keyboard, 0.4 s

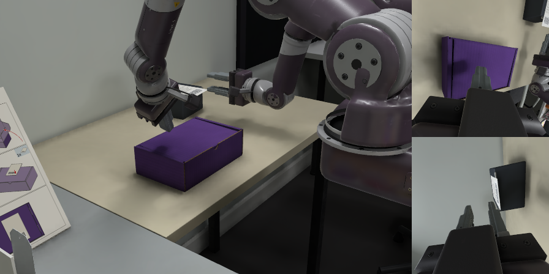R 14 424 1367, -80 1 60, 0 100 -2, 32. L -97 415 1016, 10 81 57, 57 -52 64, 0. Base. Camera 543, -1 40 92, 100 1 0

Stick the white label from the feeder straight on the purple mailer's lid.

R> a8 f35 w8
